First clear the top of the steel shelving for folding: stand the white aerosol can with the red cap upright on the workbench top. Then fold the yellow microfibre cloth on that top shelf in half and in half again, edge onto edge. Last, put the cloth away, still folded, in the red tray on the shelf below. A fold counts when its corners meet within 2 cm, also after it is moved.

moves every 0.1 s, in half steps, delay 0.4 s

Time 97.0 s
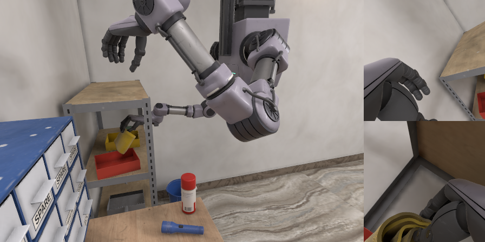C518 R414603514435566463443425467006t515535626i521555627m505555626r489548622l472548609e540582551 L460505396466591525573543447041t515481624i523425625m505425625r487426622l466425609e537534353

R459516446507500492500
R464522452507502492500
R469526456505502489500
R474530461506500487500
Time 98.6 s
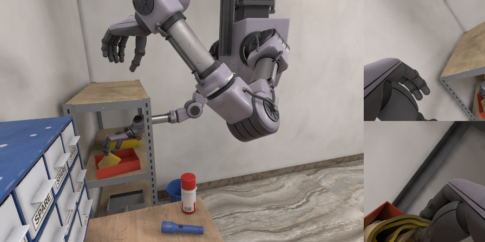C518 R399626492455586474426448458005t515534626i521554626m505555626r489547622l472548609e514574522 L460505396466591525573543447041t515481624i523425625m505425625r487426622l466425609e537534353

R523524521505500489500
R522522519507500490500
R518520516505500489500
R516518515505500491500
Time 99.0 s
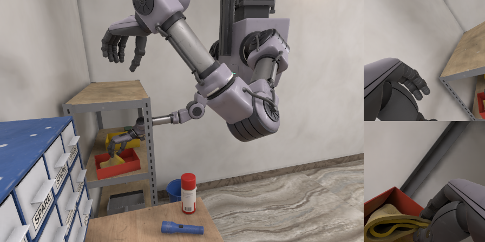C518 R404631498461589478422455456005t515534626i521554626m505555626r489548622l472548609e517576524 L460505396466591525573543447041t515481624i523425625m505425625r487426622l466425609e537534353

R513514512504500493500
R508510507504500495500
R503504503
hold
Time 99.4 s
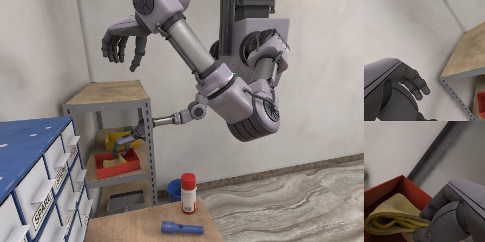C518 R409636502468593481419463454005t515534626i521554626m505554626r489548622l472548609e520577526 L460505396466591525573543447041t515481624i523425625m505425625r487426622l466425609e537534353

hold
hold
R502500501m500493497
Rt502518493i499493497m500499498r500506501l499506501
R504498501t500501497i501508499m500510499r499512501l496517501
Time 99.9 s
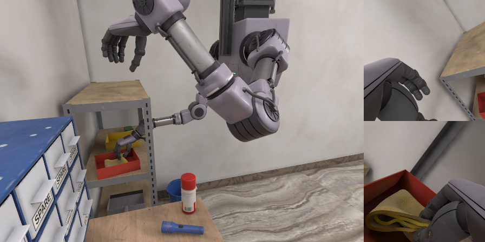C518 R410638503470594483418466453005t515534626i521554626m505554626r489548622l472548609e520577526 L460505396466591525573543447041t515481624i523425625m505425625r487426622l466425609e537534353

R503496503t500489499i502518500m500516500r498521500l495522500
R503496503t500486499i502518499m500516500l497516500
R503498503t500486500i501514499m500511500r499510499l499506499
R504498501t500494500i500504499m500504500r499507500l499505499
R504498501t500499500
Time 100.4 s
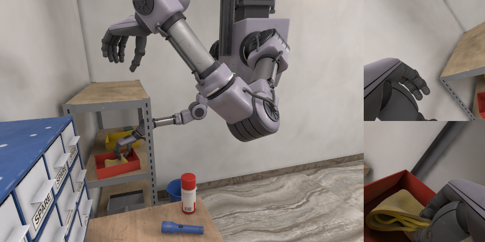C518 R411638503470594483418466453008t515534625i521556626m505558625r489553622l470554610e521578526 L460505396466591525573543447041t515481624i523425625m505425625r487426622l466425609e537534353

R504498501m500499500
R503498503r500501500
R503498503t500501500
R503496503
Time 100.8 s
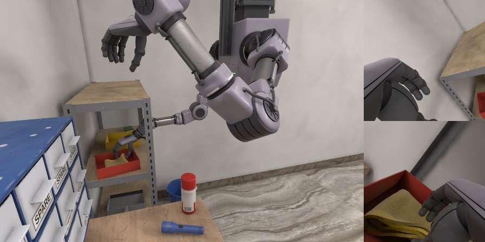C518 R412637504470594483418466453039t515520624i523574625m505573625r487570622l467570610e522578527 L460505396466591525573543447041t515481624i523425625m505425625r487426622l466425609e537534353

R502490501
R500480500
R498464499
R500452500498500501500
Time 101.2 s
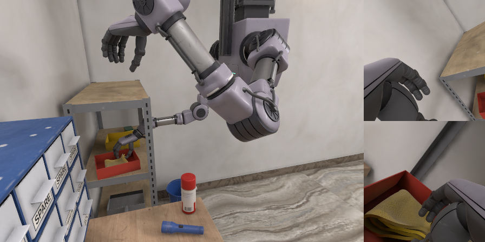C518 R412637504470594483418466453037t515521624i523573625m505573625r487573622l466573609e523579527 L460505396466591525573543447041t515481624i523425625m505425625r487426622l466425609e537534353

R502450501493500508500
R504454501491500516500
R504458501487500523500
R503462503484500527500
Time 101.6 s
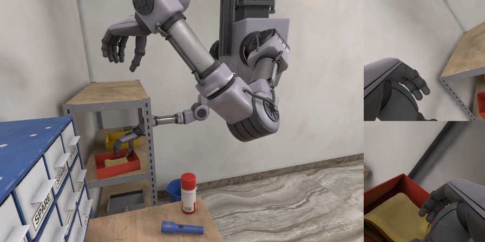C518 R412632504470594483418466453036t515521624i523573625m505573625r487573622l466573609e525579527 L460505396466591525573543447041t515481624i523425625m505425625r487426622l466425609e537534353

R511464505483500528500
R525468507486500527500
R550474515488500519500
R574480519492500514500
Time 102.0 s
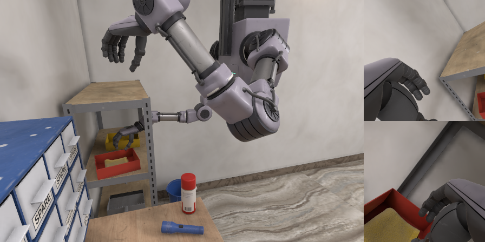C518 R413622504460589477423454456036t515521624i523573625m505573625r487573622l466573609e530581529 L460505396466591525573543447041t515481624i523425625m505425625r487426622l466425609e537534353

R591484523495500509500
R603486526496500507500
R605486527494498505500
R600486527496498505500
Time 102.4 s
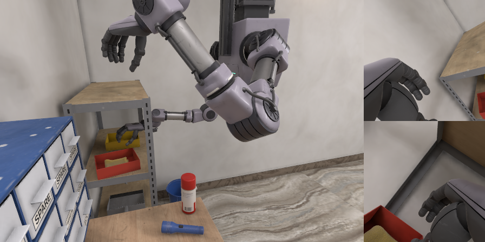C518 R418614506445577469433436462036t515521624i523573625m505572625r487573622l466573609e540583536 L459505396466590525573543447041t515481624i523425625m505425625r487426622l466425609e537534353

R600486527496500505500
R593488523496500505500
R572490519
R542494512
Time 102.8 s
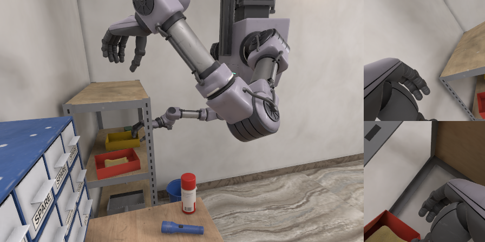C518 R438610511440573466437431464036t515521624i523573625m505572625r487573622l466573609e562583544 L460505396466591525573542447041t515481624i523425625m505425625r487426622l466425609e537534353

R520496504498500501500
hold
hold
hold
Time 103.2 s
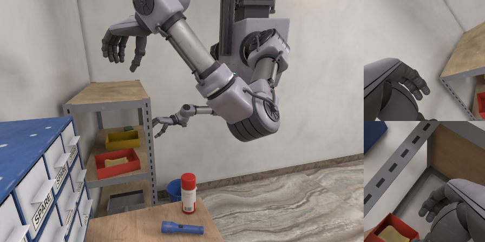C518 R458607516438570465439429465036t515521624i523573625m505572625r487573622l466573609e581577555 L460505396466591525573542447041t515481624i523425625m505425625r487426622l466425609e537534353

hold
hold
hold
hold
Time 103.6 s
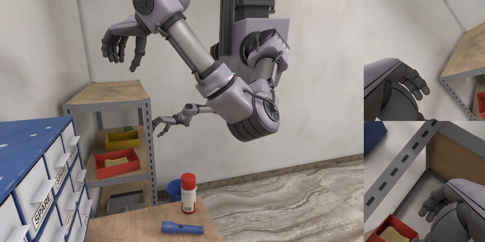C518 R460607517437569465440428466036t515521624i523573625m505572625r487573622l466573609e583576557 L460505396466591525573543447041t515481624i523425625m505425625r487426622l466425609e537534353

hold
hold
hold
hold
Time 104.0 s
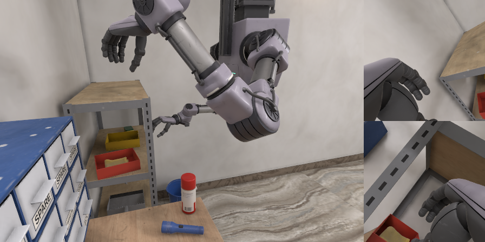C518 R460607517437569464439428466036t515521624i523573625m505572625r487573622l466573609e583576557 L460505396466591525573543447041t515481624i523425625m505425625r487426622l466425609e537534353

hold
hold
hold
hold
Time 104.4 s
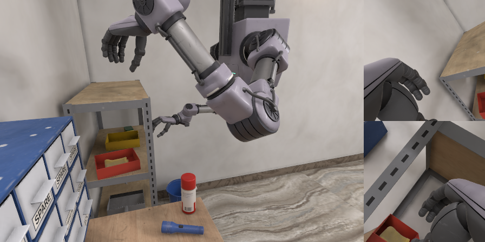C518 R460607517437569464439428466036t515521624i523573625m505572625r487573622l466573609e583576557 L460505396466591525573543447041t515481624i523425625m505425625r487426622l466425609e537534353

done
